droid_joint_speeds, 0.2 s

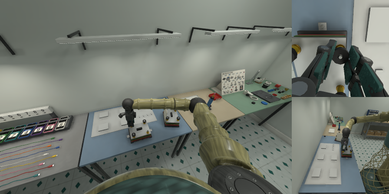R joints 68 38 97 111 71 90 0, 653 -69 113, 0 0 -100, 95 -31 0, 27. Torso joints 720. Base. Camera 131 -28 829, 73 -25 -64, -32 -95 0

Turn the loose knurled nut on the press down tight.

[-0.17, -0.03, 0.20, -0.01, -0.11, 0.16, 1.96, 0.83, 0.008, 0.000, 0.000, 0.00]
